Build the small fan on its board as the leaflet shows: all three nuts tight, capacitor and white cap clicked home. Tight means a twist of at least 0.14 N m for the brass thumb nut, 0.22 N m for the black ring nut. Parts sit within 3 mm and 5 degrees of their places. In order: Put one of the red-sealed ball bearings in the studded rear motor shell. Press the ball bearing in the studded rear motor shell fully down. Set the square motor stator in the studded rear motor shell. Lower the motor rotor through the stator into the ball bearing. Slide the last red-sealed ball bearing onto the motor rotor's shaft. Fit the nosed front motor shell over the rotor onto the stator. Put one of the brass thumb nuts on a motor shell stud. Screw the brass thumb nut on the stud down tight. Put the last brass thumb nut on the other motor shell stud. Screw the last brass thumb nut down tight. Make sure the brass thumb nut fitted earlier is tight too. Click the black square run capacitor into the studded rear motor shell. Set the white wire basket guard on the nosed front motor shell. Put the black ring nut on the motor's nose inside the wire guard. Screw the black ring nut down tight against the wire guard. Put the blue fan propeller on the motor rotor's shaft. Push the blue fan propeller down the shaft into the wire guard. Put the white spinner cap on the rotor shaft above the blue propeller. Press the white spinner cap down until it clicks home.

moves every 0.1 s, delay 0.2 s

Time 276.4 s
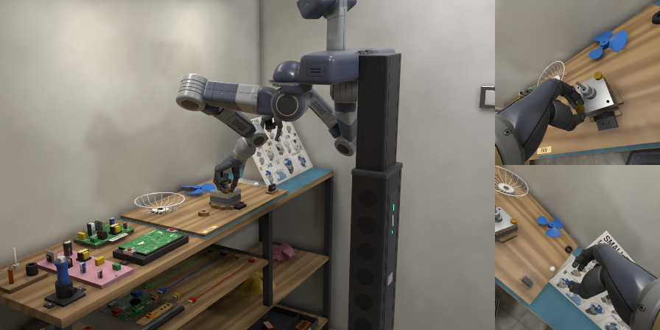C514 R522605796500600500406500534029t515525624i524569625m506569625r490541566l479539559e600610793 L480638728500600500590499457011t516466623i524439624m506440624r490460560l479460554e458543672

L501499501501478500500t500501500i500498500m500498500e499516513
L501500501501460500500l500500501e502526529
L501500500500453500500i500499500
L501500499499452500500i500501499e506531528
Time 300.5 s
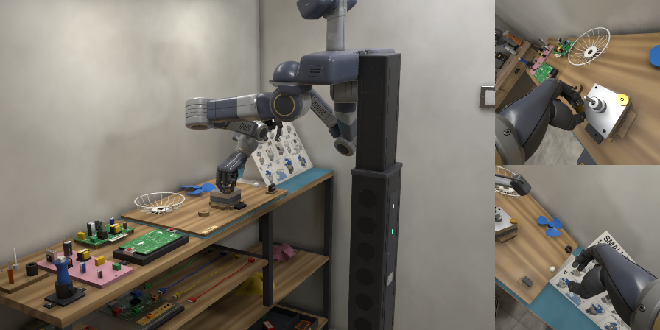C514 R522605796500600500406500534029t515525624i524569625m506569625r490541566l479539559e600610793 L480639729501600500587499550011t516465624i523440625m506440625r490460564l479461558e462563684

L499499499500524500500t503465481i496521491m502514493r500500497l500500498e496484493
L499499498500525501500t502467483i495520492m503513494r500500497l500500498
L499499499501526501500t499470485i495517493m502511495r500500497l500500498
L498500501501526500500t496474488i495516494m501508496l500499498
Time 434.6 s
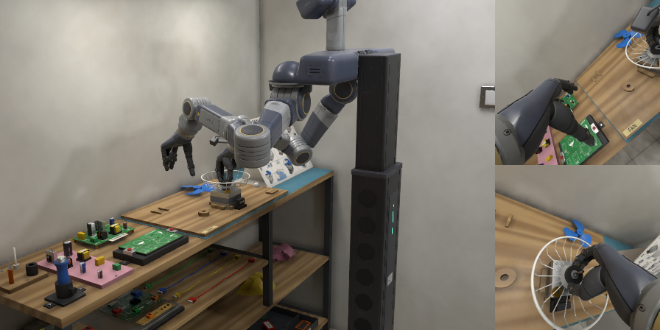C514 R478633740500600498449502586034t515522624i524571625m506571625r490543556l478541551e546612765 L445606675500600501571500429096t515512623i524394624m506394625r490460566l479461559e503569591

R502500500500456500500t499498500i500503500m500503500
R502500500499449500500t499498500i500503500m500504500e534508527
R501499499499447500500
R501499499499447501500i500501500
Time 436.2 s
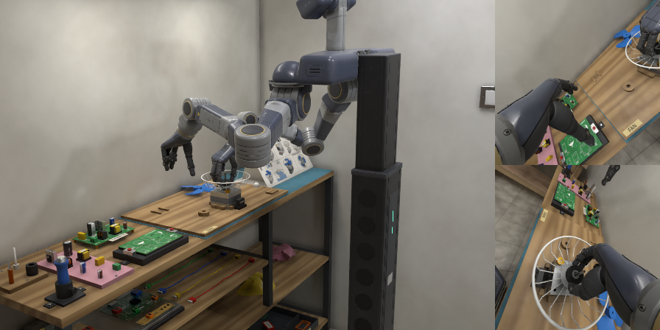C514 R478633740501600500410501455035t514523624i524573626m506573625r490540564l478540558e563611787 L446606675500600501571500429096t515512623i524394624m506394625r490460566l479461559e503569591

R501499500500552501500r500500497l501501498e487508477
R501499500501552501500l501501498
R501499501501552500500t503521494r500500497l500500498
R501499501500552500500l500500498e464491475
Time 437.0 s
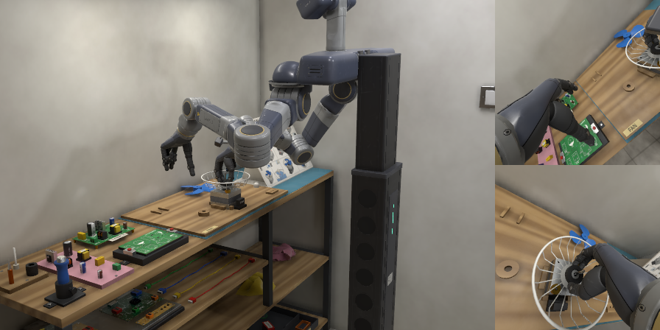C514 R478633739501600500443500582035t514522624i524572625m506572625r490540559l479540553e547612767 L445606675500600501571500429096t515512623i524394624m506394625r490460566l479461559e503569591

R502499501500458500500t500497500i500504500m500503500l500500501
R502500501500450500500m500503500e532506527
R501500500500448500500i500501500
R501499499499448500500r500500502l500500502
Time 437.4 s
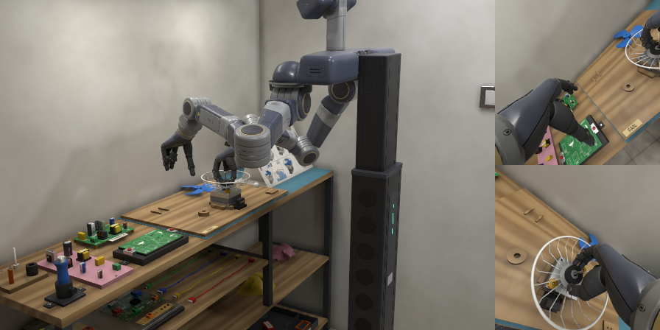C514 R478633740501600500414501550041t515519624i524576625m506575625r490540560l479540554e554614772 L446606676500600501571500429096t515512623i524394624m506394625r490460566l479461559e503569591

R501499499499449500500r500501504l501499503
R501499500499449501500e505486527
R501500500499449501500r500500502l500499503
R501499501499449500500r500500502
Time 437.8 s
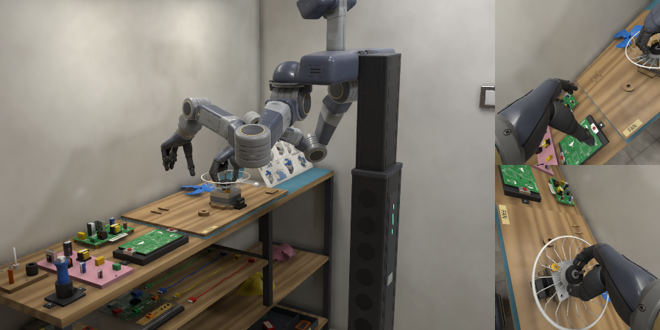C514 R478633739501600501403501474043t515518624i524576625m506576625r490540563l479540557e563613782 L445606675500600501571500429096t515512623i524394624m506394625r490460566l479461559e503569591

R501499501499453500500t500504500i500496500m500496500l500500502
R501498500499473500500t500505500i500495500m500495500
R501498499499497500500t500505500i500495500m500495500
R502499500500522500500i499499500m500498500
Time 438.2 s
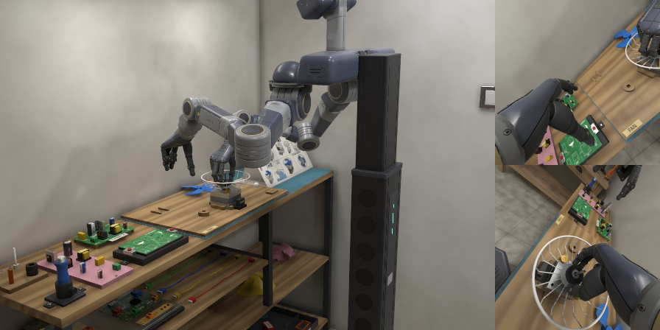C514 R478633740500600500444500417038t515521624i524573625m506574626r490540566l479539560e557603793 L445606676500600501571500429096t515512623i524394624m506394625r490460566l479461559e503569591

R503500500500542500500t501512498i499496499m500496498r500500498l500500498
R502500500500550500500t503519495i499492498m500491497r500500497l501500497
R501499500500551500500t503520495i499490498m500489496r500500497
R501499500500551500500t503521495i498488498m500487496r500500497l501501497
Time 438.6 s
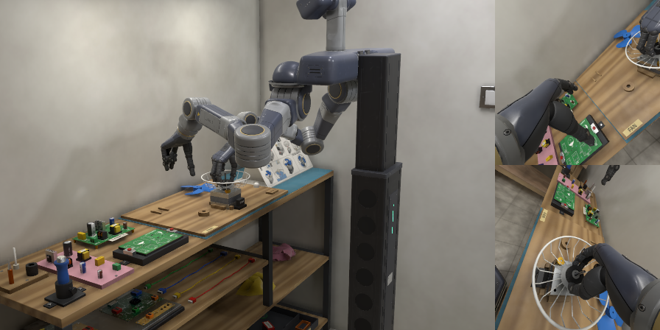C514 R478633739501600500415501447035t514523624i524572625m506574626r490540565l478539558e562608790 L445606675500600501571500429096t515512623i524394624m506394625r490460566l479461559e503569591

R501499500501551500500r500500497e486507477
R501499501501551500500r500500497l500500498
R501499501501552500500r500500497l500500498
R501499501501552500500
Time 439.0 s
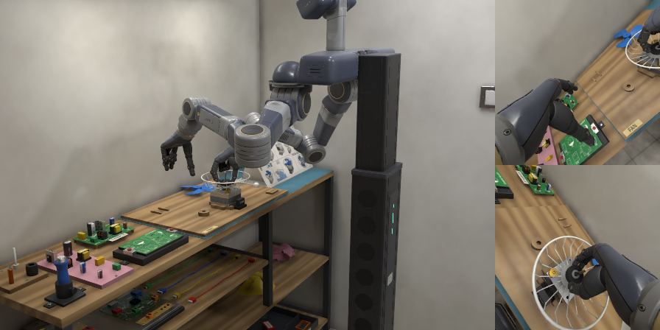C514 R478633739501600499402501522034t515523624i524572626m507573625r490540561l479540555e561614780 L445606675500600501571500429096t515512623i524394624m506394625r490460566l479461559e503569591

R501499501501548500500t502521494r500501497l500501498e466489475
R502498501501529500500
R502498501500510500500
Rr499501499l500501499
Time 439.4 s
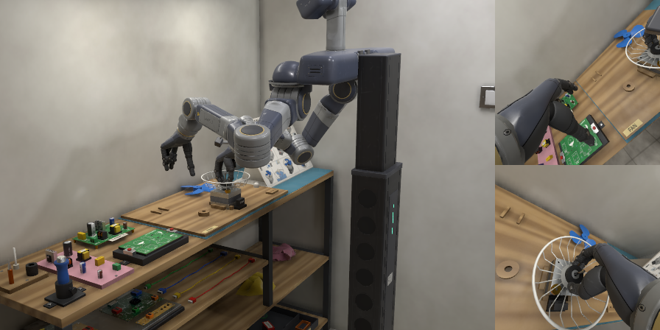C514 R478633739500600500441500581034t515523625i524571626m507572625r490541558l479540553e548612768 L445606675500600501571500429096t515512623i524394624m506394625r490460566l479461559e503569591

hold
Rt501517496i499492498m499492498
R502499501501498500500t500506499i500497499m500497499r501500500
R502499501500493500500t500499500i500501500m500501500l500499501
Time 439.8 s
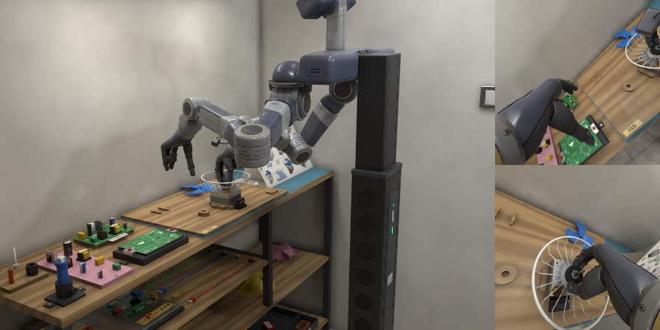C514 R478633739500600499445501583034t516523625i524571626m507572625r490542556l478542551e546611767 L445606676500600501571500429096t515512623i524394624m506394625r490460566l479461559e503569591

R502499501500475500500t499498500i500502500m500502500
R501500500500457500500t499497500i500503500m500503500e528508525
R502500500500450500500t499497500i500503500m500504500
R502499500499448501500m500502500e531504526
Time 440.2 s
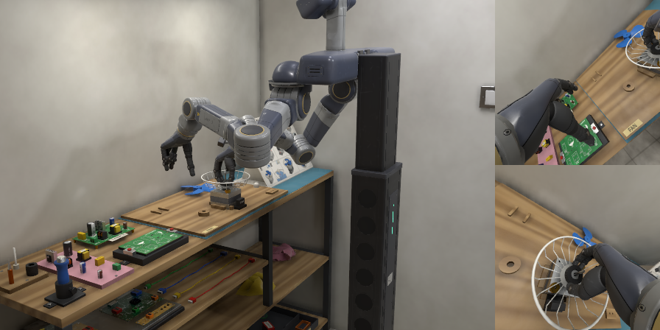C514 R478633740501600500419501559040t516519625i524574626m506574626r491542557l478541552e553613773 L445606675500600501571500429096t515512623i524394624m506394625r490460566l479461559e503569591

R501499499499448501500r500498503l501500502
R501499499499448501500m500499500r499499506l500500503
R501499500499448500500l500499503
R501500500499449500500t499500500r500500503l500500502
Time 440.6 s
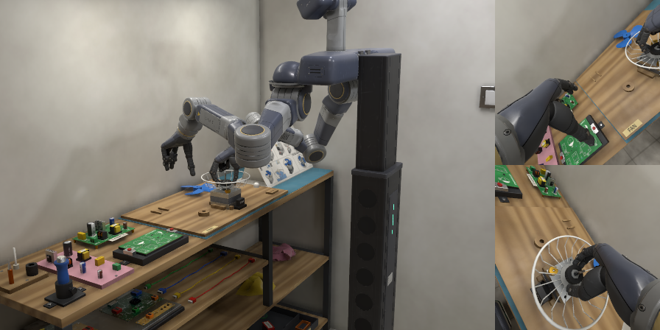C514 R478633739501600500401501484044t516517625i524576626m506576626r491540560l478540554e563613783 L445606675500600501571500429096t515512623i524394624m506394625r490460566l479461559e503569591

R501499500499449501500r500500502l500500502
R501498501499452501500t500505500i500495500m500495500r500500504l501499504
R501498500499472501500t500506500i500494500e486484509
R501499499499497500500t500506500i500497500m500498500
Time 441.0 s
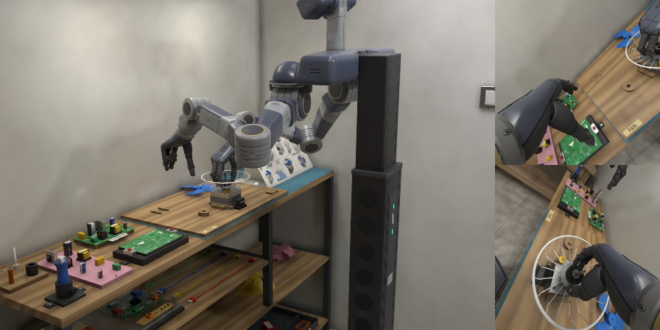C514 R478633740500600501433501426043t515517625i524576626m506576626r490540563l478540557e561606791 L445606675500600501571500429096t515512623i524394624m506394625r490460566l479461559e503569591

R503500500499523500500t500503499i499498499m500498499
R503500500500542500500t501511497i499495498m500495498r500500498l500500498
R502499500500550500500t503518495i499491498m500491497r500500497
R501499500500551500500t503520495i499489498m500489497r500500497l501500497
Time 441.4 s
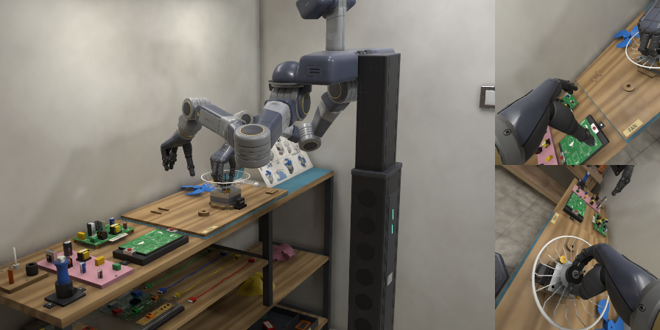C514 R478634740500600500427500432037t514522625i524573625m506573626r490540566l479539559e560605792 L445606675500600501571500429096t515512623i524394624m506394625r490460566l479461559e503569591

R501499500500551500500t503520495i498488498m499488496r500500497
R501498500501551500500r500500497l501501497
R501498500501552500500r500500497e475502477
R501499501501552500500t503520495r500500497l500500498
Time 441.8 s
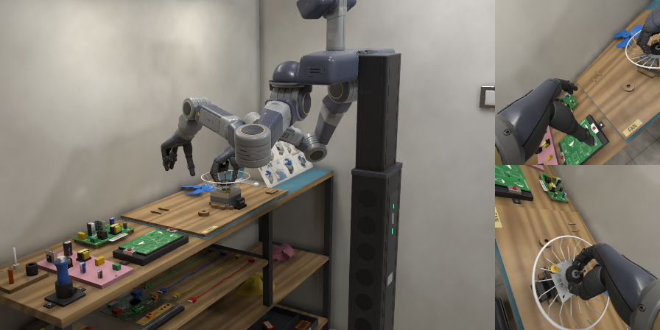C514 R478634739501600499400501503034t514523624i524572625m506572625r490540562l479539556e563613783 L445606675500600501571500429096t515512623i524394624m506394625r490460566l479461559e503569591

R501498501501551500500r500500497l500500498
R501498501501547500500t502516497i499491499m500492498
R501498500501528500500t500505499i500497499m500498499r500500501l500501500e479492485
R502499501500504500500t499500500i500501500m500501500l500500501
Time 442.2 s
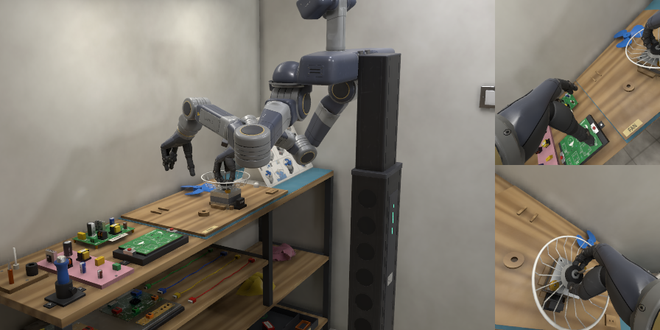C514 R478634739500600500431501572034t516522624i524572625m506571625r490540559l479540553e551613771 L445606675500600501571500429096t515512623i524394624m506394625r490460566l479461559e503569591

R502499501499477500500t500499500i500503500m500503500
R502499501500457500500t500498500i500504500m500504500e528507525
R502500500500450500500l501500501
R501500500499449500500i500501500m500501500e531503526
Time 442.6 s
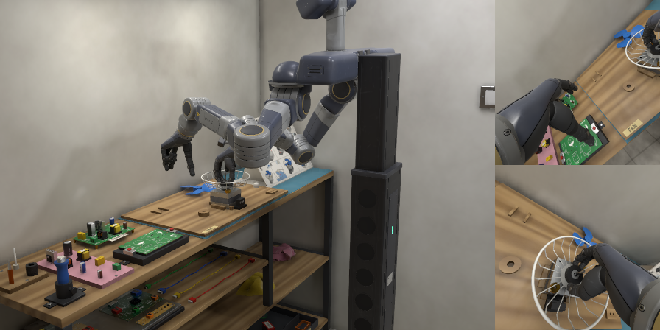C514 R478633740501600500425501566039t515520625i524574626m506574625r490540560l479540554e550612770 L445606675500600501571500429096t515512623i524394624m506394625r490460566l479461559e503569591

R501500499499448501500t500499500r500500502l500500502
R501499499500448501500r500500503l500499503
R502499499499448500500m501500500r500501503l500499504e505484528
R501499500499449500500r500500503l500499502
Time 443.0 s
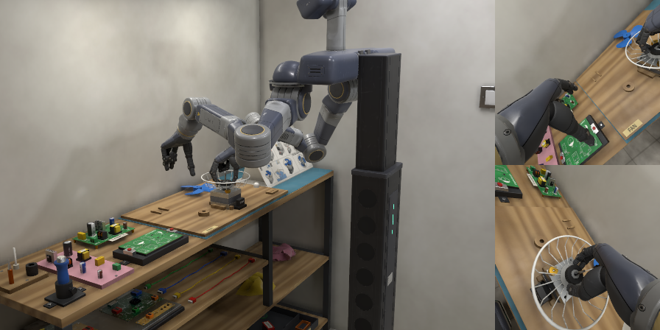C514 R478634740501600500400501494042t515519624i524576626m506575625r491540561l479540555e562613781 L445606676500600501571500429096t515512623i524394624m506394625r490460566l479461559e503569591

R501499501499449501500l500500502
R501499501498452501500t500504500i500495500m500496500r500500502
R501498500498472500500t500505500m500495500
R501498499499497500500t500505500i500494500m500501500
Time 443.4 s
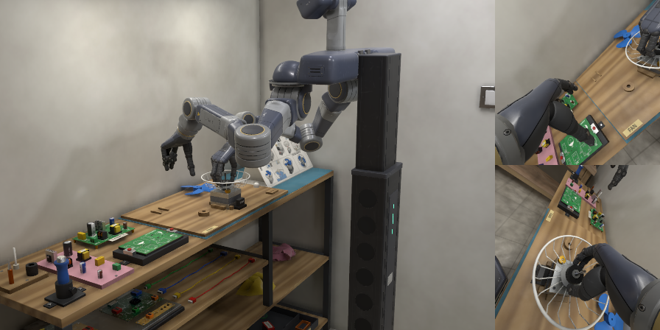C514 R478634740500600501433501426042t515519625i524576626m506575625r491540565l479539559e561605792 L445606676500600501571500429096t515512623i524394624m506394625r490460566l479461559e503569591

R502500500500523500500t500504499i499498499m500499499
R503500500500542500500t501513497i499495498m500495498r499500498l500501498
R502499500500550500500t502519495i499492498m500490497r500500497l501500497
R501499500500551500500t502520495i499489498m499489497r500500497l501500497
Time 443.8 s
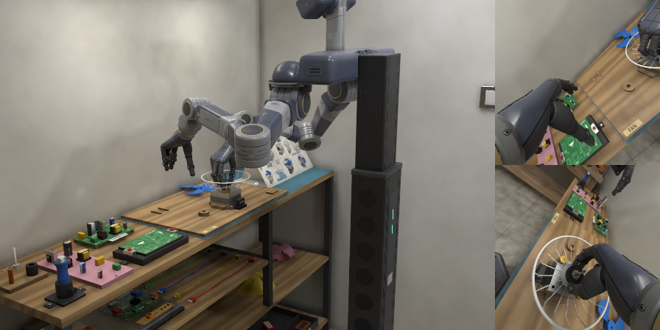C514 R478634740501600500427501432036t515522624i524572625m506574625r491540566l479539559e560604793 L445606675500600501571500429096t515512623i524394624m506394625r490460566l479461559e503569591

R500499500500551500500r500500497l501500498e495514477
R500499501501552500500i498489498m499488497r500500497l500500498
R501499501501552500500m500489497r500500497l500500498
R501499501501551500500t502520495r500500497l500500498e469497475
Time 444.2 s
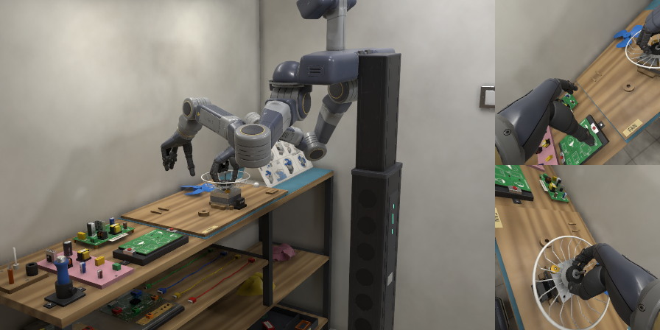C514 R478634739501600499400501503034t515523624i524572625m506573625r490540562l479539556e563612784 L445606675500600501571500429096t515512623i524394624m506394625r490460566l479461559e503569591

R501498502501551500500
R502498502500548501500r500501498l500501498
R502498501500530501500
hold
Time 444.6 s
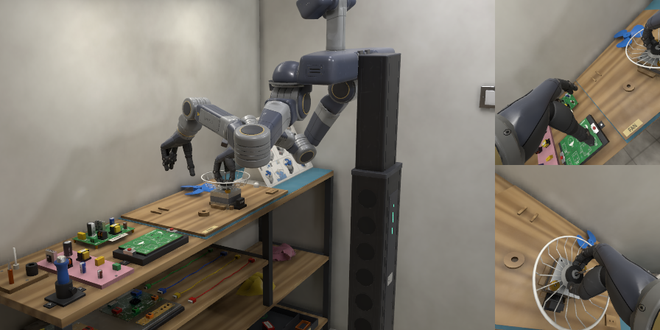C514 R478634739500600499437500578034t516523624i524571625m506572625r490540558l479540553e548612769 L445606675500600501571500429096t515512623i524394624m506394625r490460566l479461559e503569591

Rr499501498l500501499
R502498501500500500500
hold
Rt500516496i499492498m500493498r500501500
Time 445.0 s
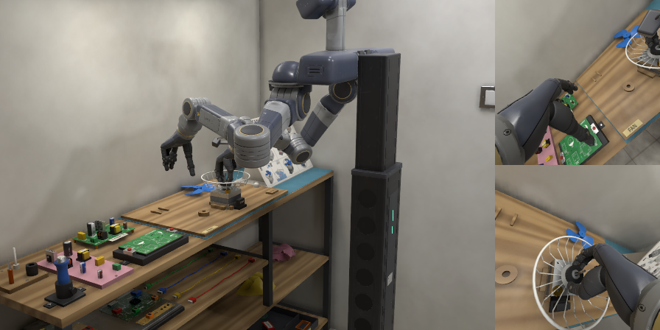C514 R478634739500600499444500583034t516523624i524571625m506572625r490541557l478541552e546611767 L445606675500600501571500429096t515512623i524394624m506394625r490460566l479461559e503569591

R502499501500498500500t500505499i500497499m500497499
R502499501500493500500t500499500i500501500m500501500r500499500
R502499501500475500500t500498500i500502500m500502500r500499500e514503518
R502499501500457500500t499497500i500503500m500504500
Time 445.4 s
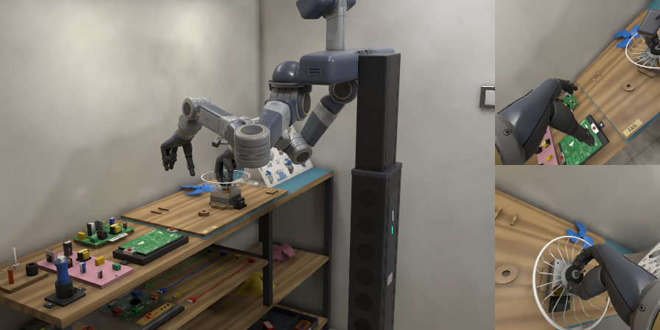C514 R478634739500600500443500582036t517522624i524572625m506573625r490542556l478541551e546611767 L445606675500600501571500429096t515512623i524394624m506394625r490460566l479461559e503569591

R502500501500450500500i500503500m500503500
R502500500500449500500m500501500e531502526
R501499499499449500500t499499500m500499500r500500503l500499503
R501499499499448500500m500499500r500499504
